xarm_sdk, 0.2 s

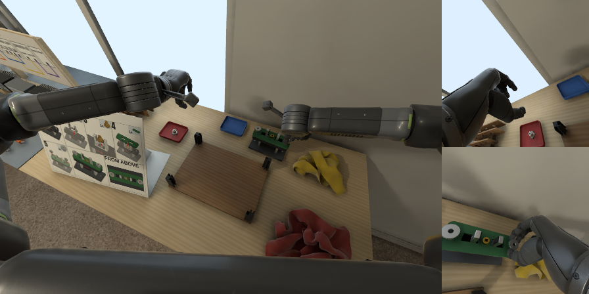R 472 -241 98, 0 1 -100, 73 -69 -1, 18, tips 15 30 124, 24 62 125, 6 64 125, -10 40 61, -21 40 56. L 515 130 252, 35 -6 -93, -91 21 -36, 26, tips 15 -18 125, 15 -75 126, 6 -43 74, -10 -40 66, -21 -39 60. Base. Head 2 55. Camera 70 3 625, 56 2 -83, 4 -100 0
right.set_servo_cartesian([471.5, -241.0, 98.0, -179.6, -0.4, 46.5])
right.set_gripper_position(158)
right.move_thumb(14.9, 30.2, 123.8)
right.move_index(24.4, 62.2, 125.4)
right.move_middle(6.0, 63.9, 125.4)
right.move_ring(-10.1, 40.5, 61.5)
right.move_little(-20.9, 39.6, 55.6)
left.set_servo_cartesian([515.5, 129.8, 251.9, -158.9, 0.9, -102.6])
left.set_gripper_position(230)
left.move_thumb(14.9, -18.2, 124.7)
left.move_index(15.4, -75.2, 125.7)
left.move_middle(6.1, -43.2, 74.0)
left.move_ring(-9.9, -40.3, 66.0)
left.move_little(-21.4, -38.9, 59.9)
base.move(0.0, 0.0, 0.0)
head.move(2.1, 55.1)

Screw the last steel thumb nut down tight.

right.set_servo_cartesian([472.1, -241.5, 98.8, -180.1, 0.0, 18.4])
right.set_gripper_position(27)
right.move_thumb(15.4, 35.6, 122.3)
right.move_index(23.9, 59.0, 124.3)
right.move_middle(5.9, 60.4, 123.9)
right.move_ring(-10.2, 40.5, 61.2)
right.move_little(-20.1, 40.1, 54.4)
left.set_servo_cartesian([515.4, 129.9, 252.0, -158.8, 0.8, -102.6])
left.set_gripper_position(231)
left.move_thumb(15.0, -18.0, 124.7)
left.move_middle(5.7, -43.2, 73.4)
left.move_ring(-9.9, -40.3, 65.3)
left.move_little(-21.2, -38.9, 60.0)
